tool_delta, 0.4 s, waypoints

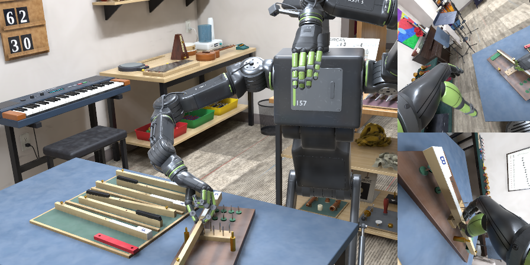R -32 688 1293, -1 83 -55, 99 -6 -11, 9, tips 13 36 123, 17 62 121, 4 59 126, -10 40 66, -21 39 60. L 251 305 1314, 0 100 0, 32 0 95, 96, tips 15 12 123, 21 -106 124, 4 -106 125, -13 -107 122, -28 -104 102. Base. Camera 1556, -2 32 95, 100 5 0

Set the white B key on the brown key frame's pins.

R502499503501498498491t500505499i500498499m501498500r500500500l501500500 L500500500 B500500500
